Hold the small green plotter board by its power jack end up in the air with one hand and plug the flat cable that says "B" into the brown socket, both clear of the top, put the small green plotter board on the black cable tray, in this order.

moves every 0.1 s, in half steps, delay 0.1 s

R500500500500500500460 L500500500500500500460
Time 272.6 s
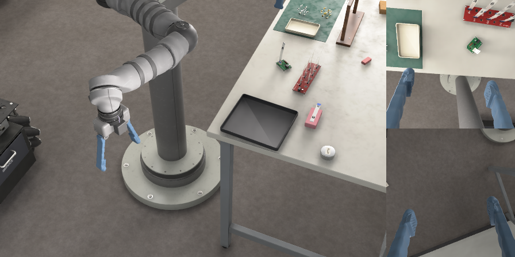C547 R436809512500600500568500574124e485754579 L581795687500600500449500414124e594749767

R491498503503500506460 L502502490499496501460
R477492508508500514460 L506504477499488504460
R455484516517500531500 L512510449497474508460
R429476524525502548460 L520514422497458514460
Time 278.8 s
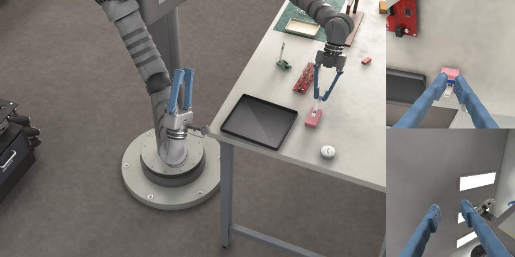C547 R487765555516415551552551569036e463823604 L605843600479588458590500456012e583790704

L490450504501492501500
L479456504503484500500
L459468504504468499500
L442480503506452500500
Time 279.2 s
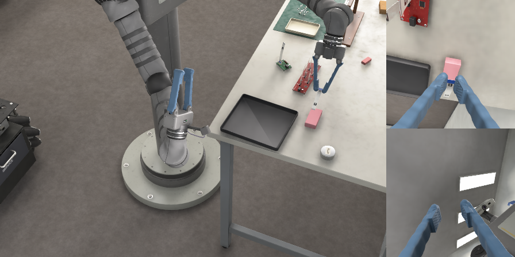C547 R487765555516415551552551569036e463823604 L603834601481589458592500460012e586787706

L425488503507440502500
L418492504508436500500e500510514
L417494503508434500500e506488500
L414498503510434502500e509470486
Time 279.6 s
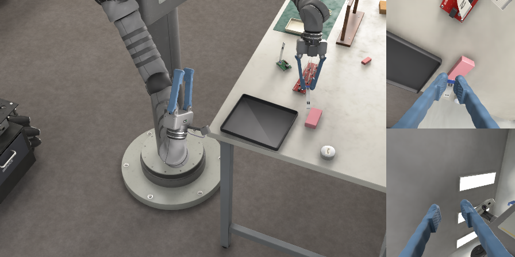C547 R487765555516415551552551568036e462823604 L590831602497591458600501495012e585791710

L414500503510432502500e506462469
L414502506510432502500e502454453
L414502506510432502500e495448441
L414504506510432502500e488444428
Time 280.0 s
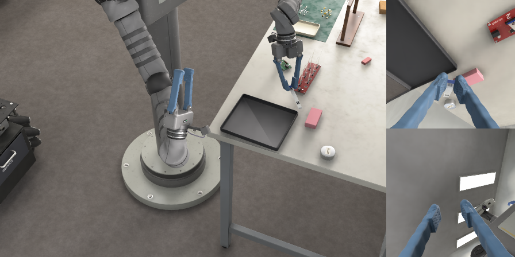C547 R487765555516415551552551569036e463823604 L575831602513593465594500535012e587786706

L414506506511432500500e479442418
L412510507511432500500e469440410
L414512509511432500500e460442407
L412514507511432500500e452446407
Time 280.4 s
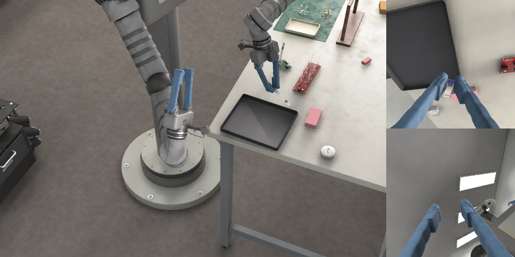C547 R487765555516415551552551569036e463823604 L560833603525594478572497569012e584776693

L414514506510432499500e442452409
L412516507510432499500e435458410
L412518507508432500500e430464417
L411522509510432502500e425472423
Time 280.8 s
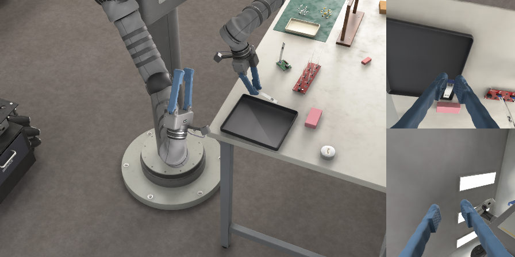C547 R487765555516415551552551569036e463823604 L545835604531595495539492592012e575768677

L412522507510432502500e423480430
L412524507508434500500e422486437
L425524506507444499500e431494450
L438526505506454500500e445508464
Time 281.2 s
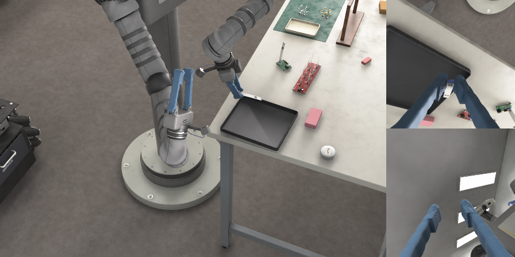C547 R487765555516415551552551569036e463823604 L530839605529595512500487599012e562763664

L462522504504470501500
L479520501
hold
hold
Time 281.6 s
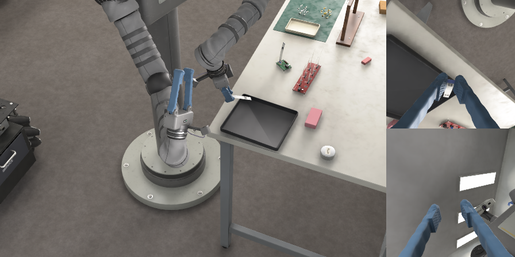C547 R487765555516415551552551569036e463823604 L523843606526594520483484597012e554765660

hold
hold
L500504500
L500508500
L500516500
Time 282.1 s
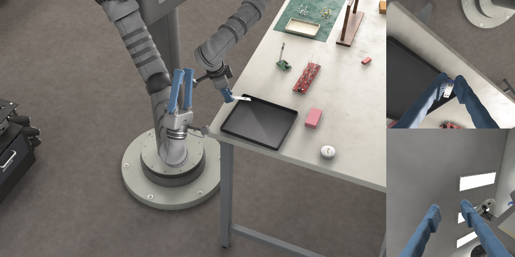C547 R487765555516415551552551569036e463823604 L523844606526594519483485597012e554766660

L500522500
L501526501
L501526501
L500522500
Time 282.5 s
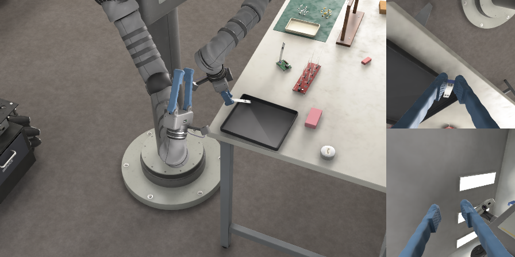C547 R487765555516415551552551569036e463823604 L523848606526594520483484597012e553768660

L500518500
L500514500
L500510500500500500510
L500504500500500500508
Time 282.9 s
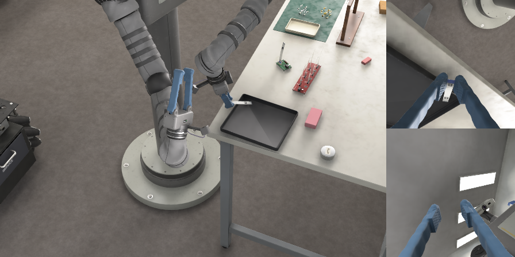C547 R487765555516415551552551569036e463823604 L524851606526594520484484597012e553770660

hold
hold
L500500500
hold
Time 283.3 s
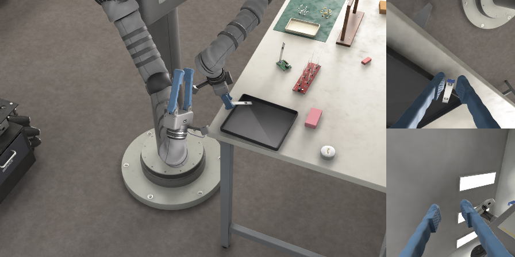C547 R487765555516415551552551569036e463823604 L523851606526594520484484597020e553770660

hold
hold
hold
hold
hold
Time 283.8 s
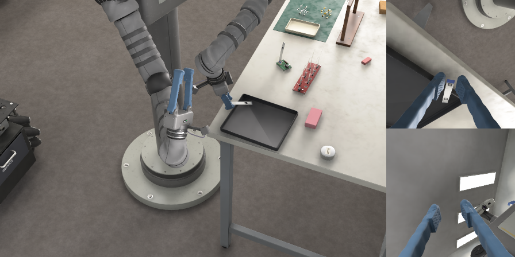C547 R487765555516415551552551569036e463823604 L523851606526594520484484597020e553770660

hold
hold
hold
hold
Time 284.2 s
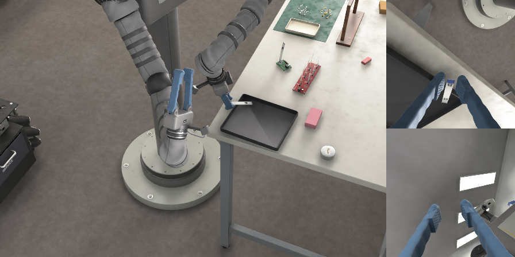C547 R487765555516415551552551569036e463823604 L523851606526594520484484597020e553770660

L499494499
L497484497
L493468496
L492454497500502500540
L500440508499508501540
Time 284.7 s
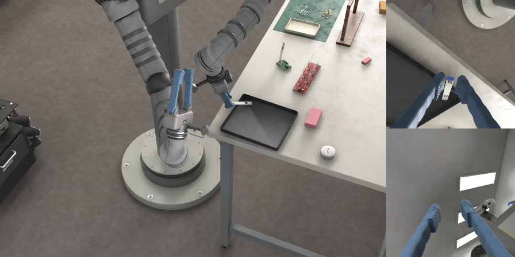C547 R487765555516415551552551569036e463823604 L523849605526594520483484597020e553769659

L517434526499516501540
L542436557497528503540
L560442584497540506540
L573450604497550506500
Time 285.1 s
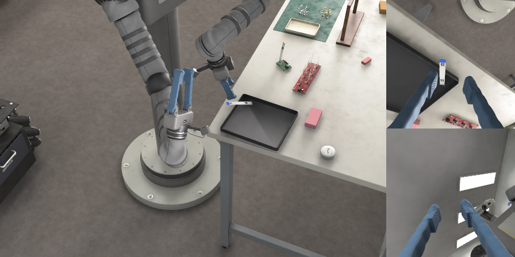C547 R487765555516415551552551569036e463823604 L526837611528595515495486599059e559761662

L582456613498554507500e621462619
L585466616498558507500
L587474619497558508500
L590484619497560508500
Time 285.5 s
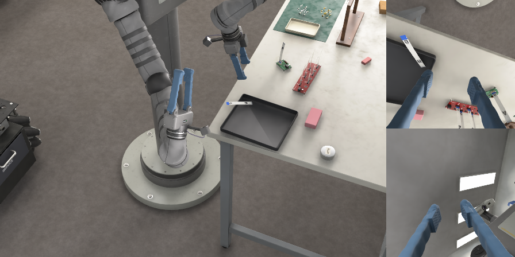C547 R487765555516415551552551568036e462823604 L540829630527596503527490596064e580754682

L592494617497560508500
L595504615498560507500
L595514615498560507500
L595524612497560508500
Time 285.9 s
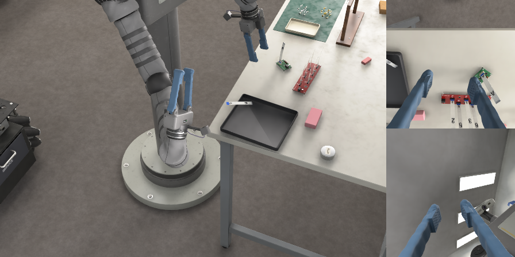C547 R487765555516415551552551568036e462823604 L556828650521597491560494580064e595751713

L593532605496560507500
L586540583496552507500
L576546558497544506500
L561552516497528503500
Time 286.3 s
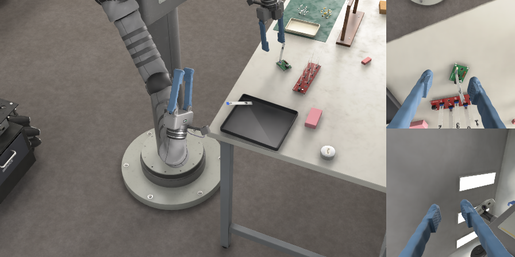C547 R487765555516415551552551568036e462823604 L571834667512598483584499555064e598752749

L547552485500516500500
L532544469
L520532469
L509518483
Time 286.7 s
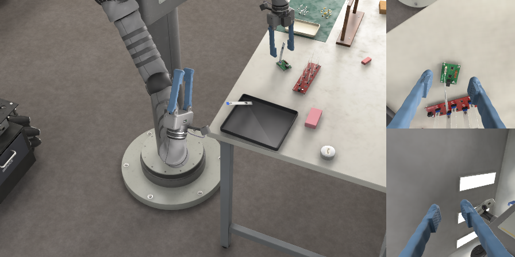C547 R487765555516415551552551569036e463823604 L579842665509598482589500546064e597756755

L503508492
hold
hold
L500508500
L500518500
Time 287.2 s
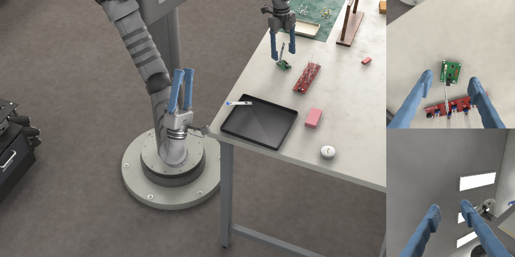C547 R487765555516415551552551569036e463823604 L580844664510598482589500546064e597757752

L500532500
L499540501e500514494
L499542501500502500500e500514494
L499538501
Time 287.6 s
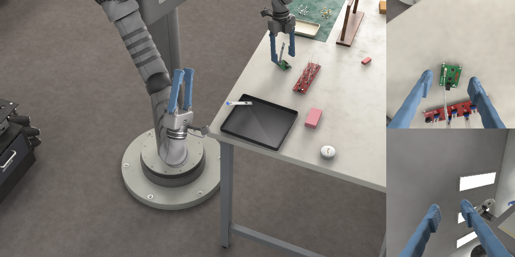C547 R487765555516415551552551569036e463823604 L580848664510598482589500546064e597759752

L500532500
L500524500
L500516500
L501510501
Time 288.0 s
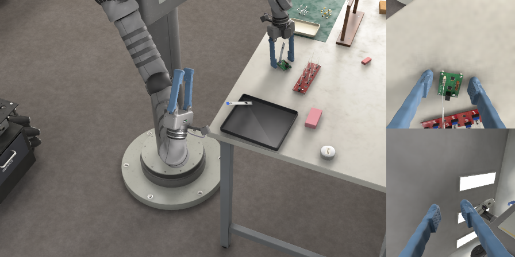C547 R487765555516415551552551569036e463823604 L580854664510598482589500546064e597762750

L501510501
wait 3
L501508501
L501506501
L501504501
L501502501
L501502501500498500490
L501502501500498500490
L501502501500500500490
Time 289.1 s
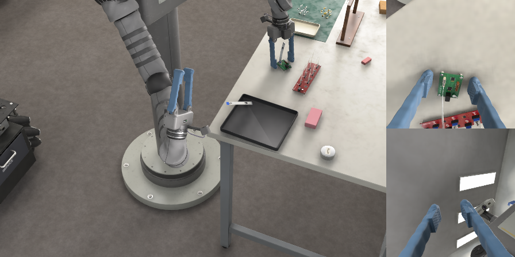C547 R487765555516415551552551569036e463823604 L580854664509598482589500546064e597762751

L500502500500500500460
L500502500500500500460
L500502500500500500490
L500500500500500500460
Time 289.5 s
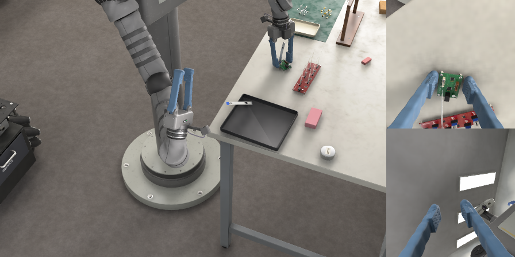C547 R487765555516415551552551569036e463823604 L580855664510598482589500546045e597762751

L500500500500500500490
L500500500500500500490
L500500500500500500460
L500500500500500500460
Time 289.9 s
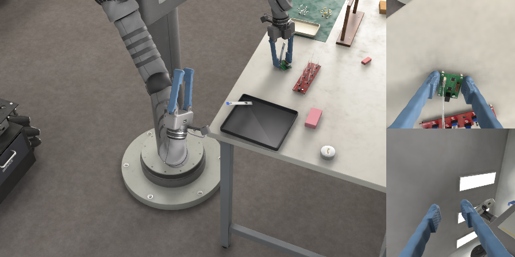C547 R487765555516415551552551569036e463823604 L580855664509598482589500546040e597762751

hold
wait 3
R515510507496500504500 L500490500
R535522516490500510500e463508485 L500478500
R567542532480500517500e434510469 L500456500
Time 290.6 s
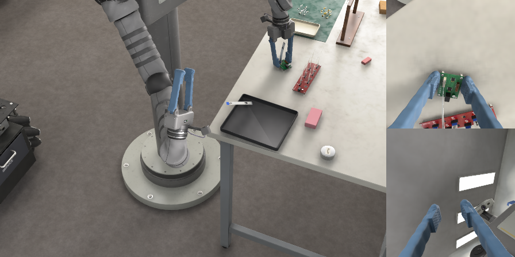C547 R487765555516416551552551568036e462824604 L580854664509598482589500546038e597762751

R591560545470500524500e420502455 L499438499
R612578555464500529500e423488444 L499422493500502500500
R621588561460502533500 L496418487500506500500
R626592564458502535500 L491416470500516500500
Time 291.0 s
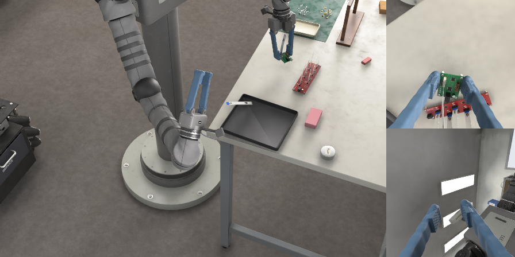C547 R504776564526429565543569558036e451824597 L580843664509598481589500545038e597757752

R628590563457502536500 L487418452497524500500
R629590561457502536500 L481420432496534501500
R629590561456502535500 L477422419496540501500
R628590563456502535500e550470488 L472426410496546501500e502458431
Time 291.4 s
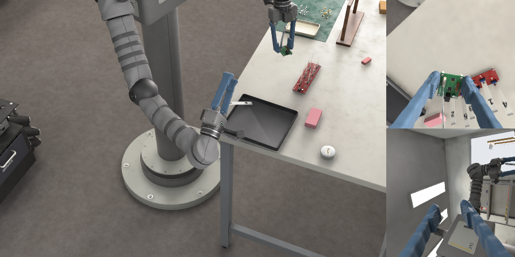C547 R525791575538453579528588539036e449819590 L577829655506597479595501531038e598751748

R625588560456502535500e557470495 L472432405494548500500
R612580553461502532500e555474502 L470440401494550500500
R596566544467502526500e548478504 L470448398493552501500
R567544535477502519500 L468458392493554501500
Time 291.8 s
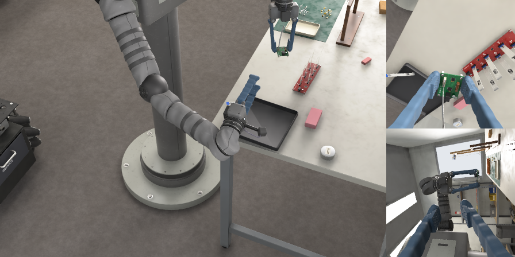C547 R543804584544478587512597519036e458813588 L573819641501597476600501507038e598744735

R546522530486502511500 L466466391492556500500
R531508534 L465478392492554500500
R526500539 L468486398492552500500
R522498537 L476494418493542501500
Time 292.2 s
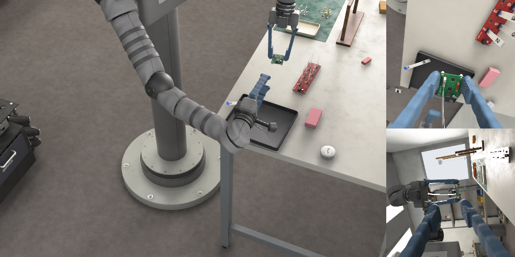C547 R553810591546491588504600508036e463812590 L567812620491596474595501470038e596742719

R517496529 L484498440494530500500
L491500467497516500500
L495500486497508500500
hold
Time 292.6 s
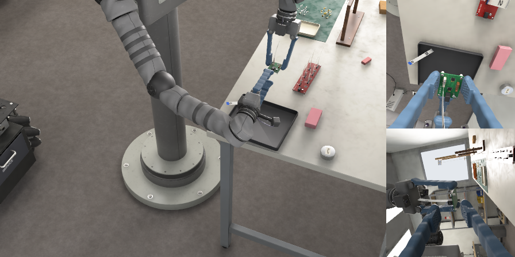C547 R556810595546491588504600508036e464815594 L564812610486595473589501455038e594742708

hold
hold
R504500507
R508500517
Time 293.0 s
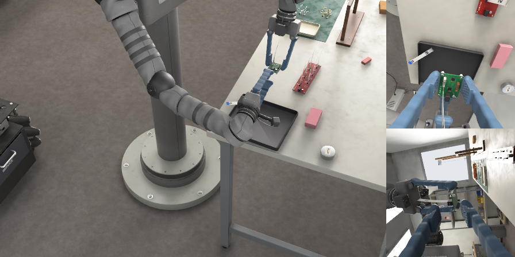C547 R556810595546491588504600508036e464815594 L564812610485595473588500453038e594743708

R515500530
R521498538
R522496540501500499500
R521496536e515514530
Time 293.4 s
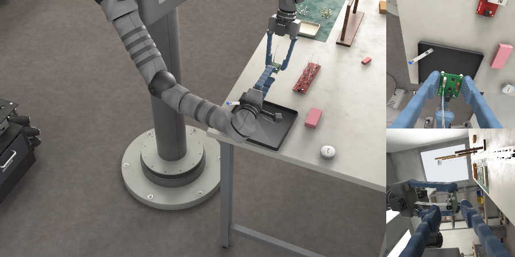C547 R559810601546491588504600508036e465817597 L564812610485595473589500453038e594743708

R515498527
R510498519
R504500510
hold
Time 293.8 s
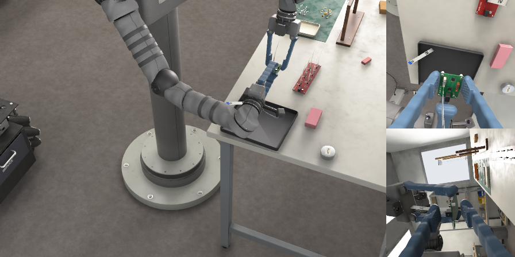C547 R561809605546490588505600509036e467819601 L564812610485595473589500453038e594743708

hold
R500500500500500500464
hold
hold
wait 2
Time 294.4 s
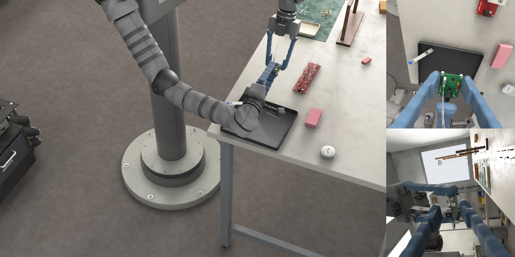C547 R561809605546490588505600509022e467819601 L564812610485595473589500453038e594743708

hold
hold
hold
L500500500500500500524
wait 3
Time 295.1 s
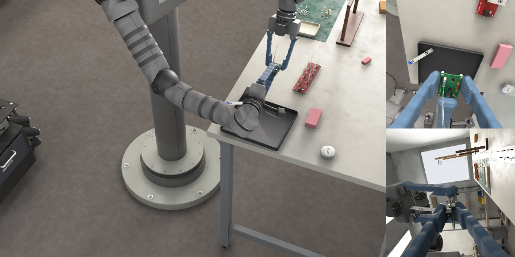C547 R561809605546490588505600509011e467819601 L564812610485595473589500454038e594743708

hold
hold
L501498504
L506494509
L512486521
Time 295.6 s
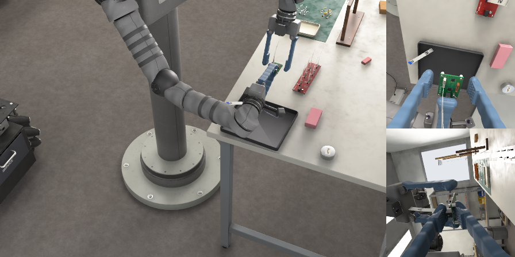C547 R561809605546490588505600509011e467819601 L564812610485595473589500454063e594743708

L521480538
L516480554494504500460
L503486567486510497460
L474500568472522497460
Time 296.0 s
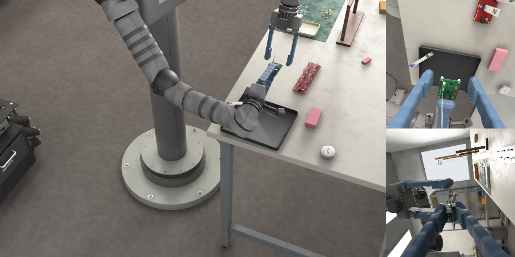C547 R561809605546490588505600509011e467819601 L566809616485595472588500453063e595741715

L438516563458536494460
L409532550444546494478
L392542535436552492500
L396546520436550492500
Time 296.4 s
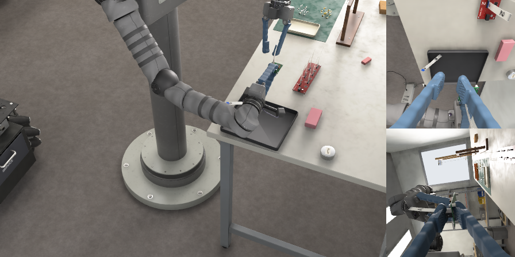C547 R561809605546490588505600509011e467819601 L561810625484589458581488442023e599748734

L411548506444546494500
L428550495451540495500
L441550488458534497500
L451550484460530497500e490558510
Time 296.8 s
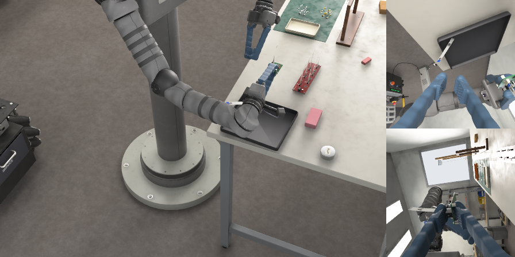C547 R561809605546490588505600509011e467819601 L542818628471569434558458430014e598763745

L458548480463526497500
L462548478466524497500
L465546475469524497500
L465548473470524495500
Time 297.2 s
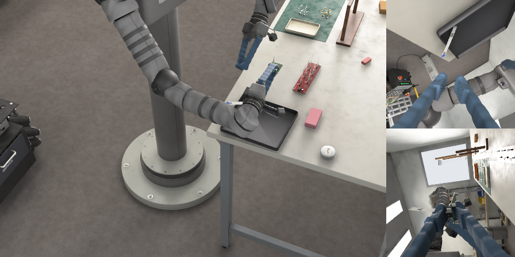C547 R561809605546490588505600509011e467819601 L535826625462556427547443432014e596772746

L467550468470524495500
L469550468470522495500
L475548469472522497500
L478542471475520497500
